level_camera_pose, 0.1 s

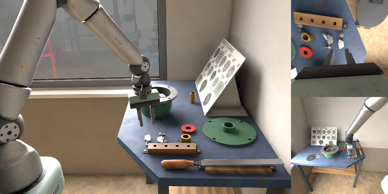R -19 478 824, 7 100 -6, -99 6 -14, 36. Camera 553, -2 41 91, 100 5 0
R495619456507600494401506486036

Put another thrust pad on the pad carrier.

R494625454508599493401507487036
